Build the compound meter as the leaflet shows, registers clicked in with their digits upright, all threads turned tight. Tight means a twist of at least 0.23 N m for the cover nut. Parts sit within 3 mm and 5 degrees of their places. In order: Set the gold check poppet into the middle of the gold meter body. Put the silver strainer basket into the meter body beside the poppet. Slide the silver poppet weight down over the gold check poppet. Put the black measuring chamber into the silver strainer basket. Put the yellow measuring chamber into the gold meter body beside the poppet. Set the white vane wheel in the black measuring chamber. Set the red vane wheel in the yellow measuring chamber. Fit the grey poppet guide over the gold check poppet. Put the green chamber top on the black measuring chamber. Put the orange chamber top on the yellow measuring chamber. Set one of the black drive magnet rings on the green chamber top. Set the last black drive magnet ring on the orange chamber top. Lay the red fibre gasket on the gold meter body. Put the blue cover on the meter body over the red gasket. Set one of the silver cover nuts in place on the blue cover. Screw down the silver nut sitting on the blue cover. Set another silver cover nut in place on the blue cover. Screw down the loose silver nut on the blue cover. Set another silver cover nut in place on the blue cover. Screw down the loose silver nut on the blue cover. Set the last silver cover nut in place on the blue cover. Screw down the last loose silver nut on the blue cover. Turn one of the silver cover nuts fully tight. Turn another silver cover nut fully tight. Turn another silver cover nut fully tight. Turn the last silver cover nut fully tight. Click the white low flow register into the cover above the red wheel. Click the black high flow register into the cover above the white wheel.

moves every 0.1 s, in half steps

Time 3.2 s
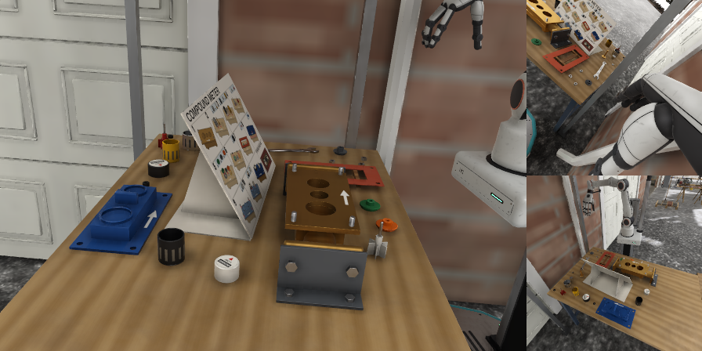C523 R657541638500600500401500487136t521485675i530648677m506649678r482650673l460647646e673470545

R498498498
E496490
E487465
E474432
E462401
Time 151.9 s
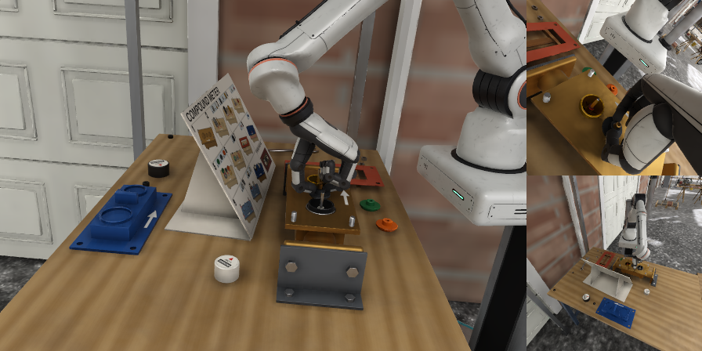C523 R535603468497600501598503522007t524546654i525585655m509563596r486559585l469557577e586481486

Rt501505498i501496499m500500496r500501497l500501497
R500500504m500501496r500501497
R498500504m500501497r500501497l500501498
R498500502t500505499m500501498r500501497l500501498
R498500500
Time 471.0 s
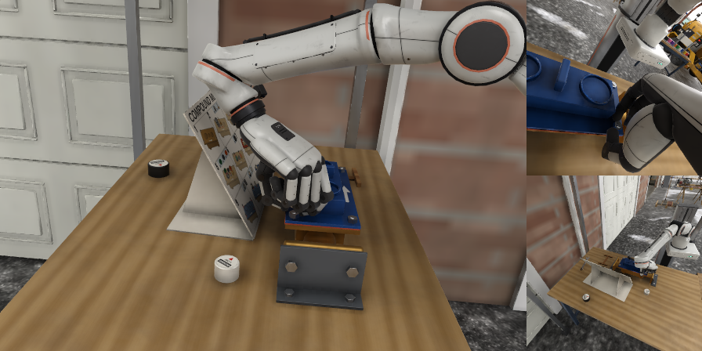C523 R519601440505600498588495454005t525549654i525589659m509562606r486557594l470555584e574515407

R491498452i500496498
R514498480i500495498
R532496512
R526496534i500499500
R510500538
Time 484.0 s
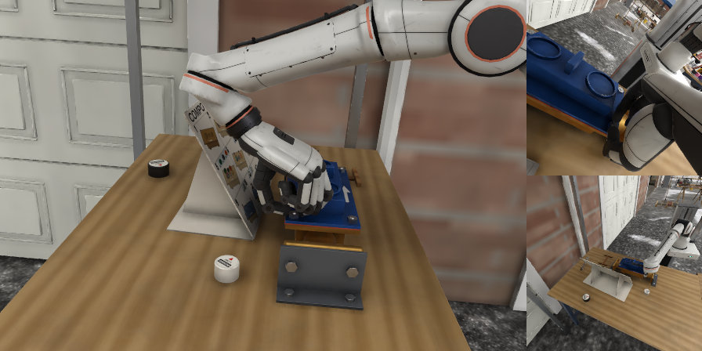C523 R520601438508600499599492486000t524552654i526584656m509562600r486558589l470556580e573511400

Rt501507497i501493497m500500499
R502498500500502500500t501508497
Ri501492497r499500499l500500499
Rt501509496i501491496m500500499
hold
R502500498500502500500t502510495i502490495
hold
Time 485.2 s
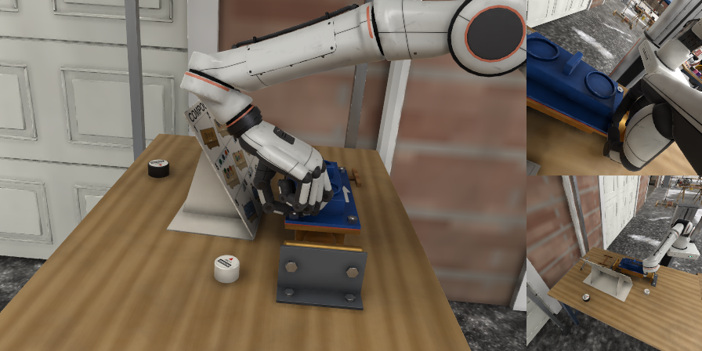C523 R519601438507600499598493483000t524552654i525584656m509562597r486558587l470557579e573511401

R502500498498502500500t503514493i503486494r500500499l500500499
hold
R502500498500502500500t503516492i503485493m500500499r500501499
R502500500
Rt503517491i502484492r500501499l501501499
R502500500500502500500
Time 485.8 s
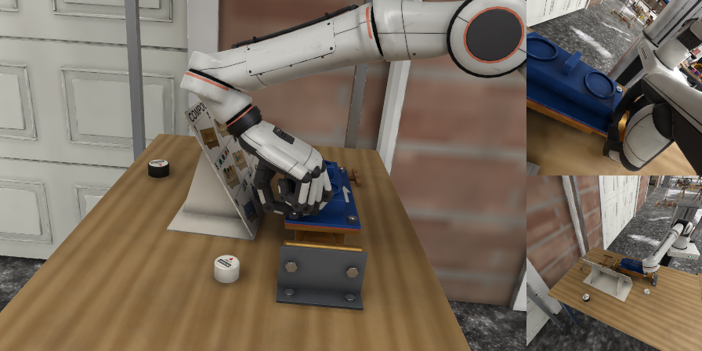C523 R520601438507600499598493482000t524552655i526584657m509562596r486559586l469557578e573511401

Rt503518490i502483491m500500499
hold
Rt504519489i503482490r500500499
R502500498500502500500
Rt505520489i504481490m500501499l500500499
R502500498500502500500
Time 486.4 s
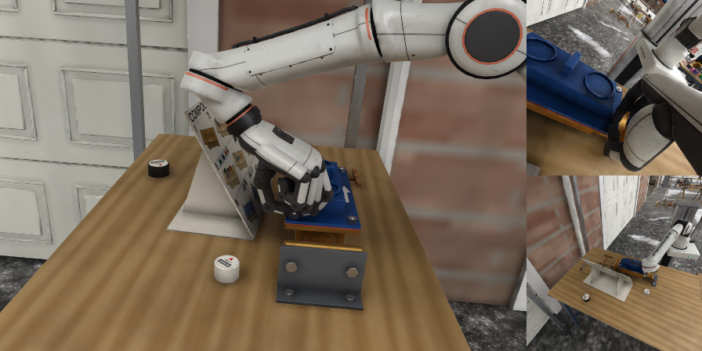C523 R520601438508600499598492480000t524552655i526584657m509563595r486559585l470558577e573512401

Rt505521488i504480489r499500499
R502500500500502500500
Rt504523487i503479488m500500499
hold
R502500500500502500500
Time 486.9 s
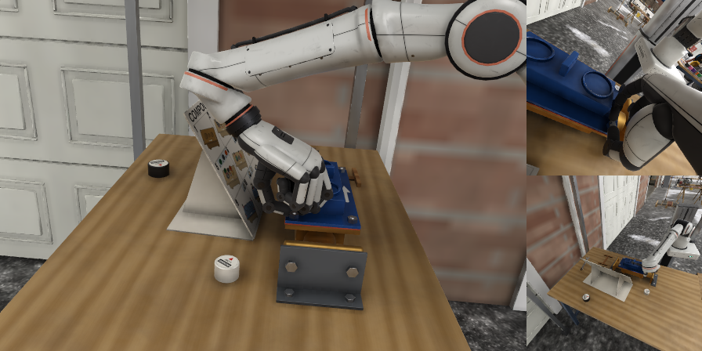C523 R519601438508600499597492479000t524553655i535582657m509563594r486559584l469558576e573512401

Rt504524486i496478487r500501499l501500499
hold
Rt507525485i496478486m500500499r500501498l501501499
R502502500500502502500
Rt509526484i501476485
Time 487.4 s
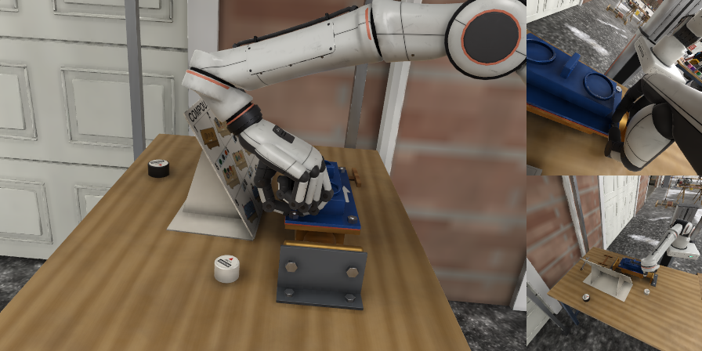C523 R520601439507600499597493477000t522552655i525584657m509563593r486560583l469559575e573512402

hold
Rt509527483m500500499l500500499
R502502496500502500500t509528483i505474484
hold
R502502498498504500500t509529482i505473483r500501499
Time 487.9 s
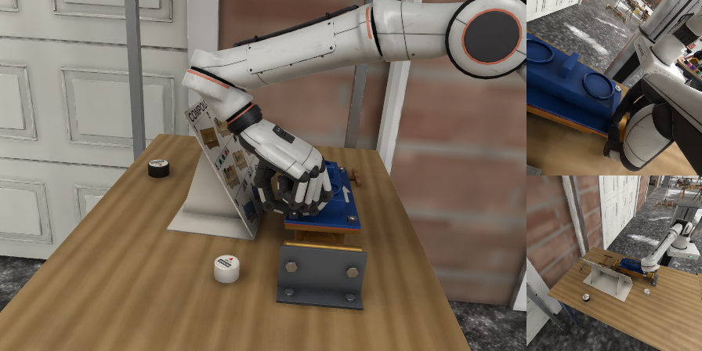C523 R519601438507600499597493477000t524552655i525584657m509563592r486560582l469559574e573512402

R502502498498512500500
R502502498500520500500t508530481m500501499r500501499
R502502498500524500500
R502502498500524500500t508531480i506472482r500500499l501500499
R502502498500524500500
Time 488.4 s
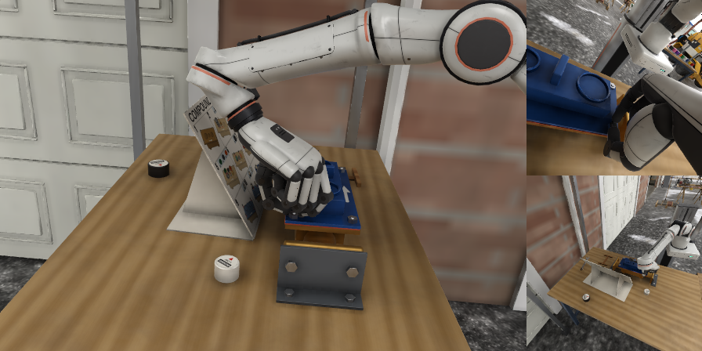C523 R519601439507600498591493459000t523552655i526584657m509564591r486561581l469559573e573515405

R502502498500524500500t509532479i506471481m500500499
R502502498498524500500
R502502498498524500500t509533478i506470480r499501499
R502502498500516500500
hold
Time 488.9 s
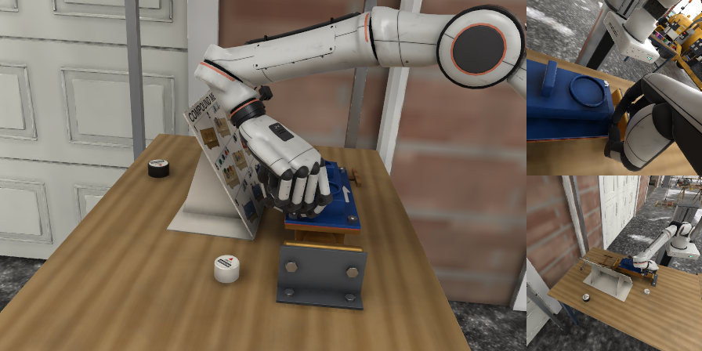C523 R519601439507600496583492445000t522552655i526584657m509564590r486561580l469559573e574517408

Rt511534477i506469479m500500499l500501499
hold
hold
R500502498500510500500
R500502498500520500500
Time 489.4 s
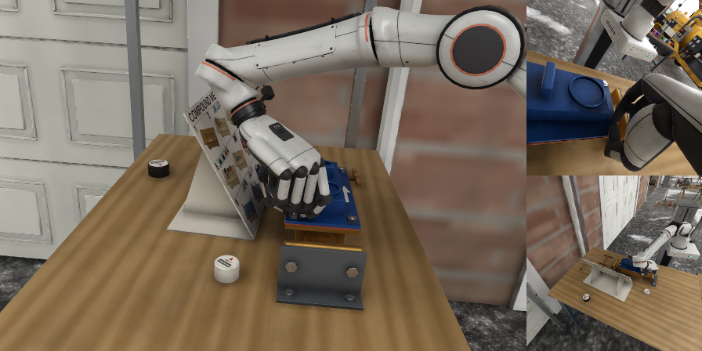C523 R519601439506600496580492441000t522553655i526584657m509564589r485561580l469560572e574517409

R500502498500524502500
R500502498500526502500
R500502498500526500500
R500502498500524500500
R500502498498524502500
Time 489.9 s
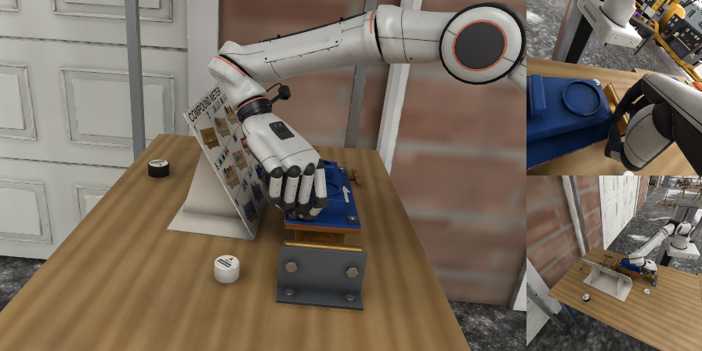C523 R519601439505600495567493426000t522552655i526584657m509564589r485561580l469560572e576516412

R500502498498524502500
R500502498500516500500
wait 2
Rt510527484i504476486
R500500496t503510496i501491496
Rt500499500i500501500
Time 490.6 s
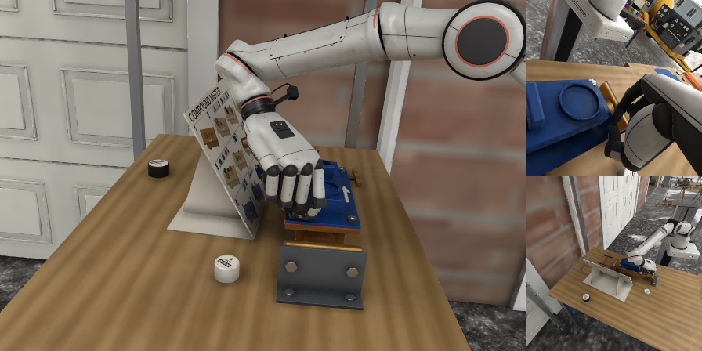C523 R519601439505600494559492420000t522552655i527584657m509564589r485561580l469560572e578515413

R500498498t500498500
Rt500498500i500503500
R502496498t500497500i500503500
R504490498t500493500i499506500m500499502r500499502l500499502
R502484498t501492500m500499508r500500505
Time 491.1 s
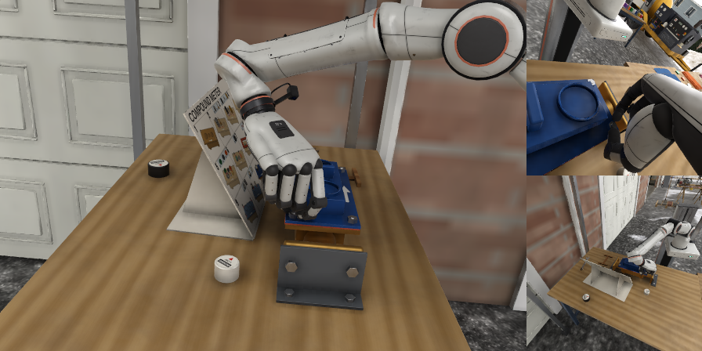C523 R519600439505600494558492419006t522549655i526588657m509564589r485561580l468559572e578514413

R492482490504500504500t502494500m500497511r500497508l501497507
R486482482506500504500t502497500m500498510r500499505l502496506
R490486484504500504500i499500499m500500508r501496506l501498507
Rr501498505l501499506
Rm500501503l500501504
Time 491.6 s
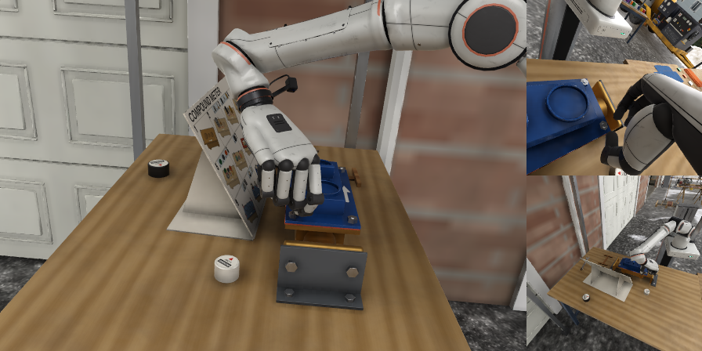C523 R517597437502600497558496419013t524542655i525591656m509562603r486557590l469555582e578511411

Rr500500503l501500503
R504496498500498500500m500500501
R510482498502488502500r499500502
R518466496504476504500
R528466494504470504500
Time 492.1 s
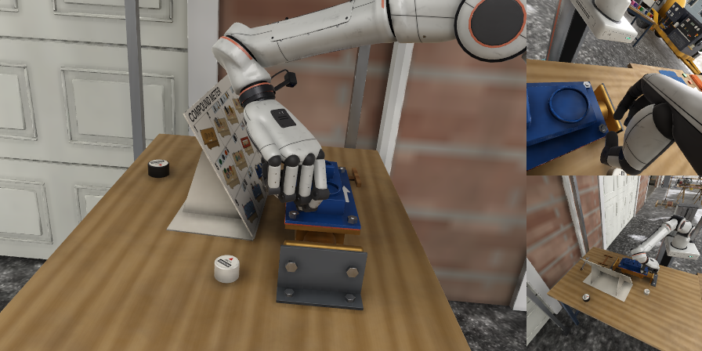C523 R518594437500600498566498425013t524542655i524591656m509562605r486557594l470555585e580507409

R536476494504466502500
R538484496502464500500
R536488494502466498500
R534494496502466498500
R534496496500466498500
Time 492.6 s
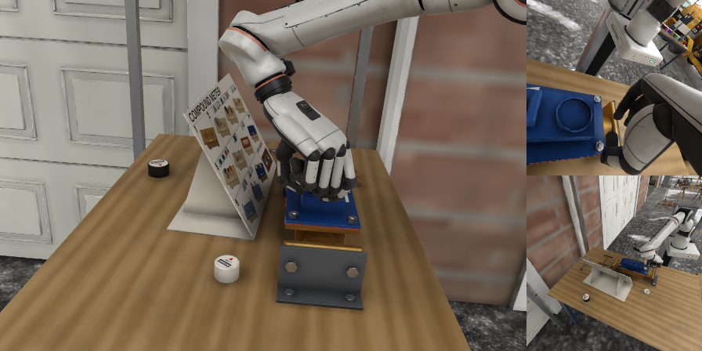C523 R526590436499600500584501447013t524542655i524591656m509562605r486557594l470555585e584495402

R534496496500464498500
R532496496500464498500
R532498496500466498500
R534500496500466498500
R534502496502466498500
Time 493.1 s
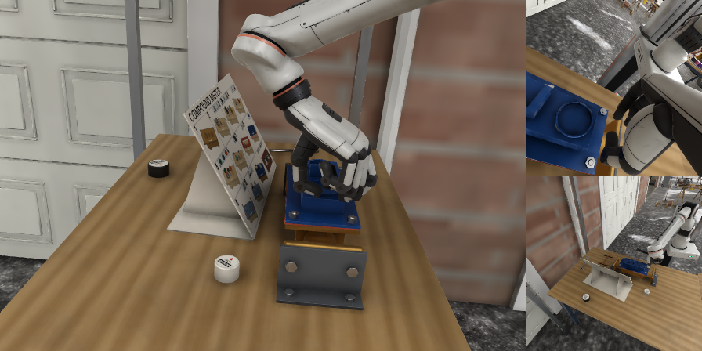C523 R534590435499600500597501477013t524542655i524591656m509562605r486557594l470555585e590486396

R534502496502466498500
R534504496500466498500
R536508496500466498500
R536516496500466498500
R532522498500468498500
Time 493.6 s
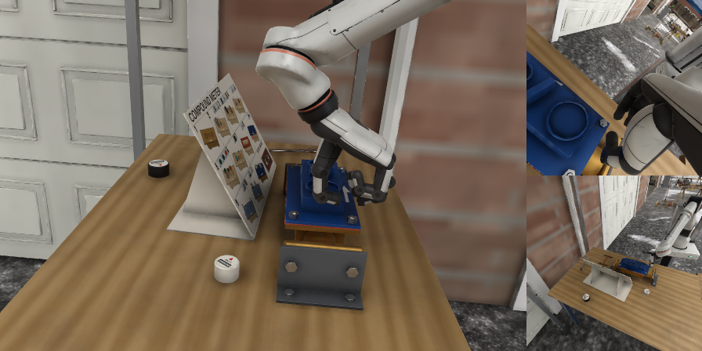C523 R543592434499600500599501510013t524542655i524591656m509562605r486557594l470555585e597478390

R522528498502474500500
R512528498502484500500
R504516498
R502504500500498500500
hold
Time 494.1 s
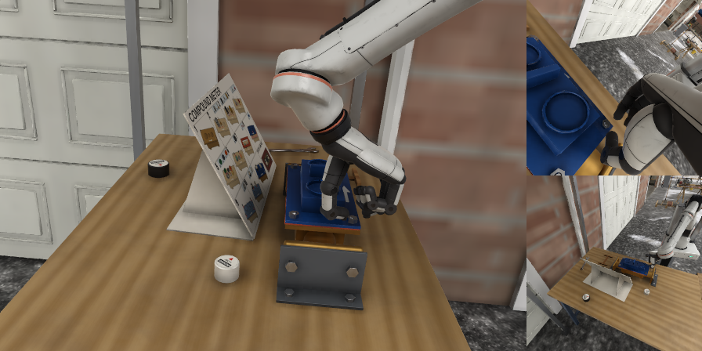C523 R547598434499600500596501527013t524542655i524591656m509562605r486557594l470555585e598477389

hold
R502498500502488494500
R502498500504474490500
R504498500502468494500
R506498500502468498500
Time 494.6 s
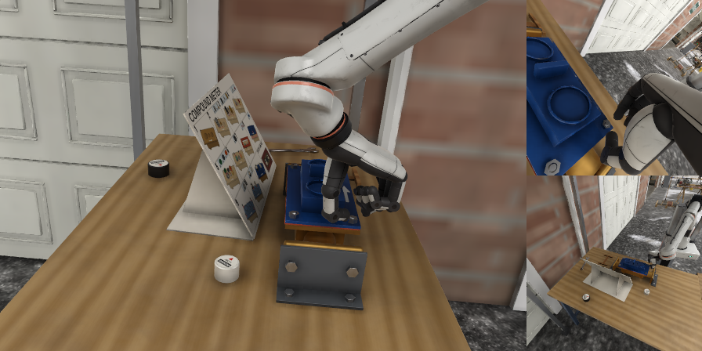C523 R547598434504600502592496540013t524542655i524591656m509562605r486557594l470555585e598476387

R508498502502468500500
R506500502500468500500
R504498502500468500500
R504498502500470500500
R506498500500470500500
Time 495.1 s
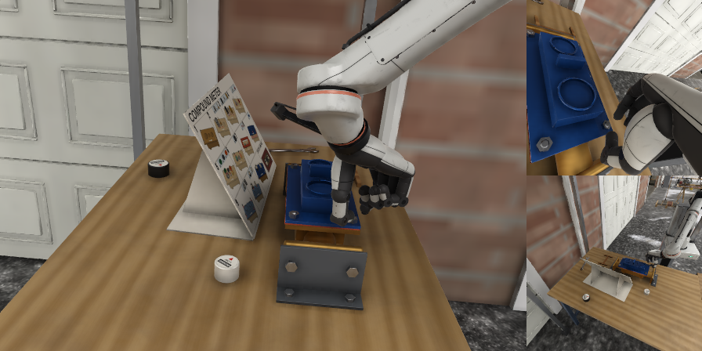C523 R549598435503600503574496568013t524542655i524591656m509562605r486557594l470555585e604472383

R506498502502468500500
R506498502502468502500
R504498502500468502500
R504498502500470500500
R504498504500472500500
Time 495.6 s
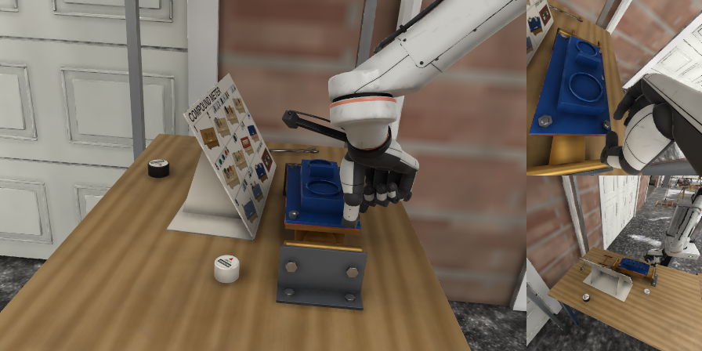C523 R549598435502600504552496585013t524542655i524591656m509562605r486557594l470555585e611468380

R502498502500482500500
R502498500
hold
hold
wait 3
R500500502
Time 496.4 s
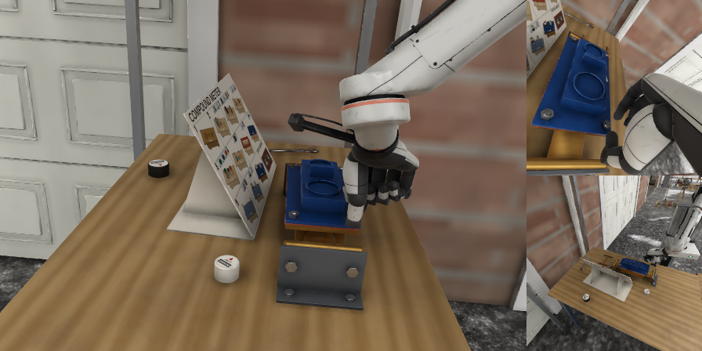C523 R550598436502600504543496590013t524542655i524591656m509562605r486557594l470555585e613467380

hold
hold
hold
R500498500
R496500502500502500500
R492502504500504500500
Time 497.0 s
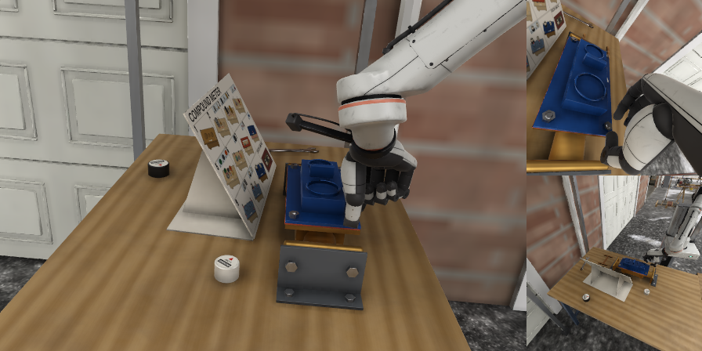C523 R549598436502600504543496590013t524542655i524591656m509562605r486557594l470555585e613467380

R492502506500504500500
R496504504
R498506502
R500508500
R502508500
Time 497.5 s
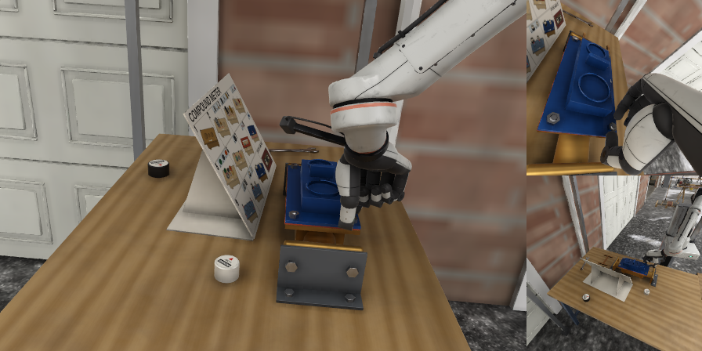C523 R547600437502600504545496589013t524542655i524591656m509562605r486557594l470555585e610469381

R502508500
R502510500
R502510500
R502508500
R502498500
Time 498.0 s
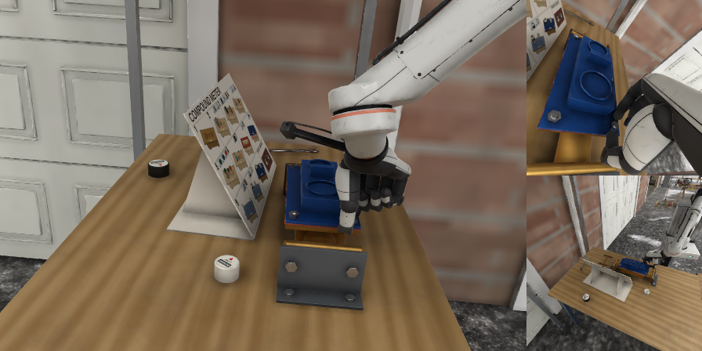C523 R547602437502600504545496589012t524543654i525591656m509562605r486557594l470555585e609469381

hold
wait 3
Rt501500500
R502498498502500500500
R502496496506502498500
R500494496506502498500
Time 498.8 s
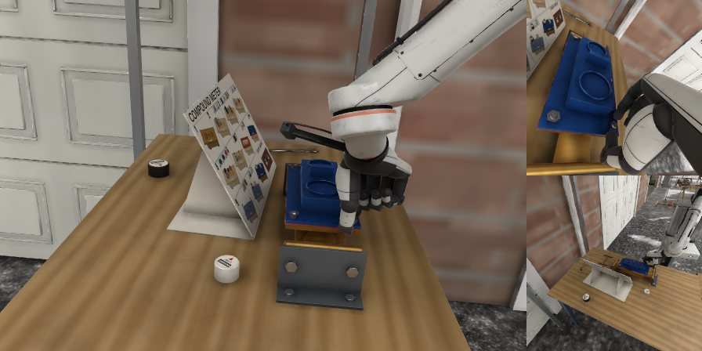C523 R548602437502600506545494589013t525542655i524591656m509562605r486557594l470555585e608469381

R500496498504500498500
hold
hold
Rt499501500i500499500
Rt500505500i501495500
hold
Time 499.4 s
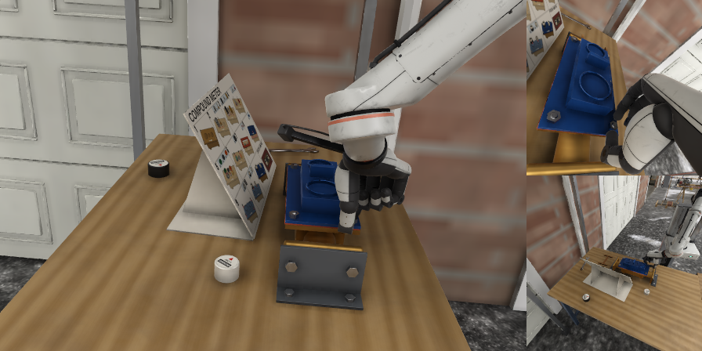C523 R547601437503600507545492589011t524544655i525590656m509562605r486557594l470555585e608469380

Rt500504500i500495500
Rt500502500i500495500
Ri500495500
Rt500502500i501495500
Rt500503500i500501500
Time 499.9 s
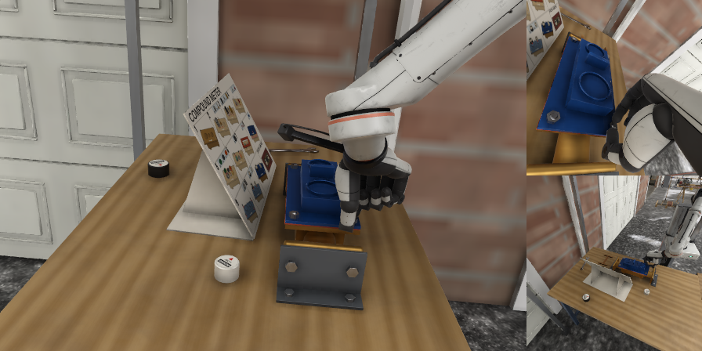C523 R548601437503600507545492589003t525549655i525584657m509562605r486557594l470555585e608469380

Rt500504500
Rt500504500i500501499
Rt500504500
Rt500501499i500497499
Rt500502498i500496498m500500499r500501498l500500498
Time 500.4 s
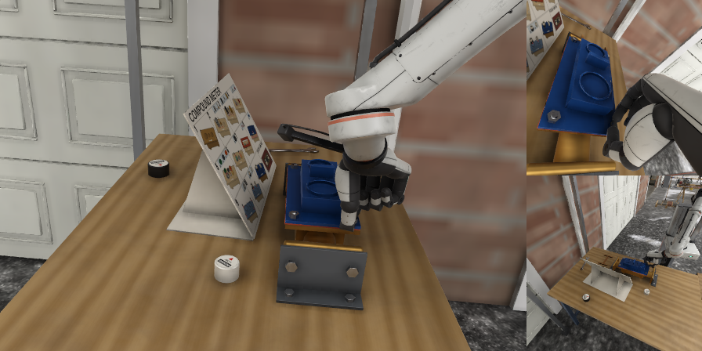C523 R547601437503600507545492589000t525552655i525585657m509562605r486557594l470555585e608469380

Rt500502498m500500498r500501497
Ri501496499m500500497l500500497
Rt501504499i501496499r500500498
Rt501504498i501495498m500500498r500500498l501501498
Rt501505498m500500498
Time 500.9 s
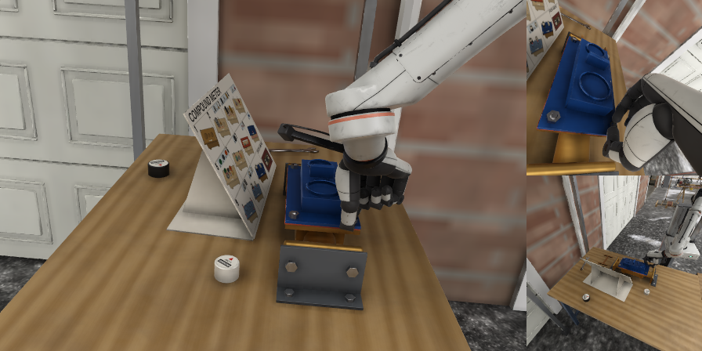C523 R548601437503600507545492589000t525552655i526584656m509562602r486557590l470556581e608469380

Rt501506497i501494497
Rt501507497r500501499l500500499
R502500500500502500500i501493497m500500499
hold
Rt501509496i501492496r500500499l501500499
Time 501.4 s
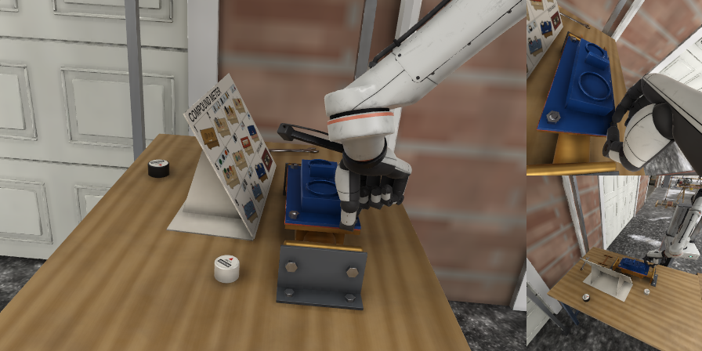C523 R547601437503600507546492588000t525552655i526584656m509562600r486558589l469556580e608470380

Ri501491496m500500499
R502500500500502500500m500500498r500500498l501501498
Rt502510495i502490495m500500497r500501497l500501498
R502500498500502500500t502511495m500500497l500501498
Ri502489495
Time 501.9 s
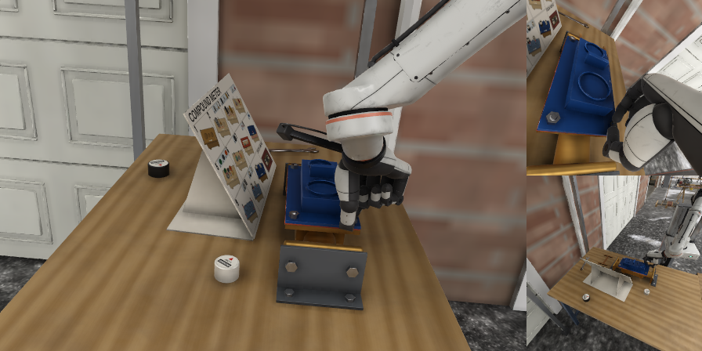C523 R547601437504600507547492588000t525552655i526584656m510562596r486559586l469558578e607470381

R502500500500502500500t501512494
Ri502488494
Rt501513494i502487494
R502500500500502500500t502514493
Ri503486493
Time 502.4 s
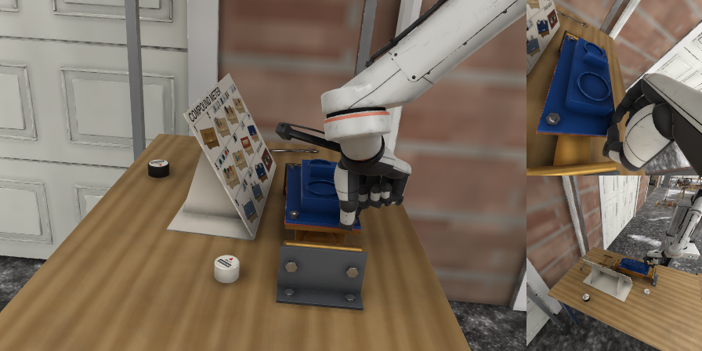C523 R547601437504600507549492587000t524552655i525584657m510562596r486559586l469558577e607470381

Rt502515493
hold
R502500500500502500500t502516492i502485492
hold
Rt503517491i503484491
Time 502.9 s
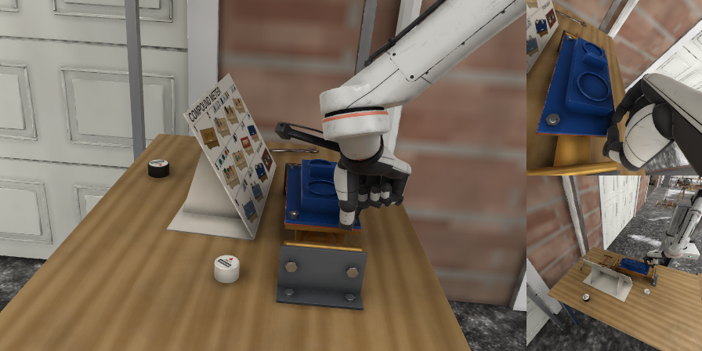C523 R547601437504600507549492587000t524552655i525584657m510562596r486559586l469558577e607470381

R502500500500502500500
Rt503518490i504483491m500501499r500500499l501500499
hold
R500500500t502519489i502482490
R500500500500502500500
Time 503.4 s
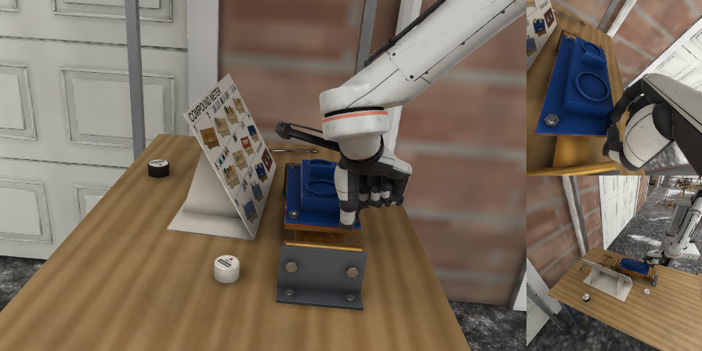C523 R548601437504600507550492586000t524552655i527584657m509563595r486558585l470558577e607470381

Rt503521489i501481489m500500499r499501499
hold
R502500498500502500500t504522488i504480488l500500499
hold
Rt504523487i504479487m500500499r500501499
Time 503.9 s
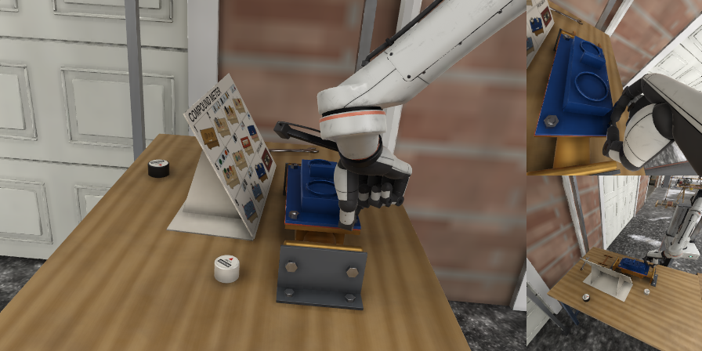C523 R548601437504600507552492585000t525552655i530584657m510563594r486559584l469558576e606470381

hold
R498500502500502502500t503523486i500478486r500501499
hold
R500500500t505524486i502477486m500500499r500500499l501501499
hold
